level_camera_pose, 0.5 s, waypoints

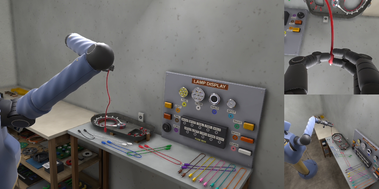R -209 322 1710, 51 53 68, -80 0 61, 4, tips 0 -15 159, 15 11 161, -15 13 161. Base. Camera 832, 1 28 96, 100 -4 0
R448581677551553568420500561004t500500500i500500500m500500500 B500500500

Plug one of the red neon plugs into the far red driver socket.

R448581677551553568420500561000t500519488i500484490m500484491
